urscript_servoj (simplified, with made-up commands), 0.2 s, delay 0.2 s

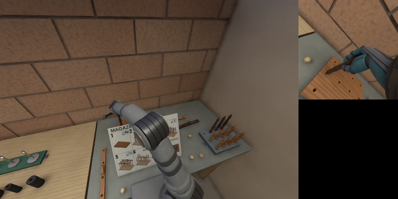R joints -33 29 -9 89 -26 28 45, 576 210 172, 5 0 -100, 100 1 5, 7, tips 12 31 104, 20 51 105, 6 48 105. Torso joints 574. Base. Camera 23 136 719, 76 -22 -61, -28 -96 0
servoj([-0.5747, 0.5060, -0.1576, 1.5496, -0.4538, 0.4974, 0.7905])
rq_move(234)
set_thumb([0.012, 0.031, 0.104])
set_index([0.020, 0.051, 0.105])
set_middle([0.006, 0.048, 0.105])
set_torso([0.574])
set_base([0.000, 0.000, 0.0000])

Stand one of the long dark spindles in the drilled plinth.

servoj([-0.5662, 0.4947, -0.1485, 1.5364, -0.4442, 0.5195, 0.7726])
rq_move(255)
set_thumb([0.014, 0.037, 0.102])
set_index([0.019, 0.046, 0.104])
set_middle([0.005, 0.047, 0.104])
